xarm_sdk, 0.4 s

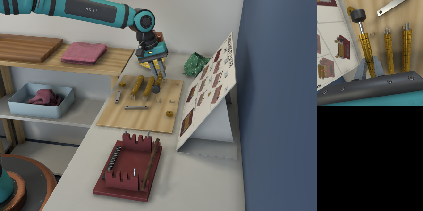R 592 454 97, 33 7 -94, -92 -18 -33, 20. Camera 984 -684 688, -28 81 -52, 94 34 2
arm.set_servo_cartesian([591.8, 454.1, 96.8, -160.4, 0.1, -78.8])
arm.set_gripper_position(157)

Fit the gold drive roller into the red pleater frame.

arm.set_servo_cartesian([607.5, 354.9, 122.1, -159.0, -0.1, -79.5])
arm.set_gripper_position(4)
